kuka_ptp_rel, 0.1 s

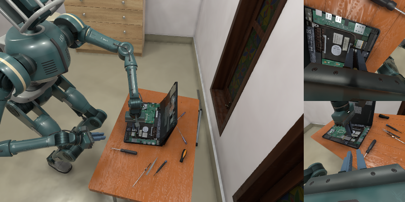R joints -7 43 -30 117 -122 27 -29, 388 -110 136, 54 70 -48, 79 -61 0, 14. L joints 77 11 -117 66 90 -58 168, 501 63 61, 1 0 -100, -94 -33 -1, 9. Torso joints 231. Base. Camera 828 -630 1069, -23 67 -71, 93 37 5

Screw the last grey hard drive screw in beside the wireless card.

L: PTP_REL {A1 0.05, A2 0.17, A3 -0.05, A4 0.30, A5 -0.10, A6 0.06, A7 0.15}
L: GRIP(0.0)
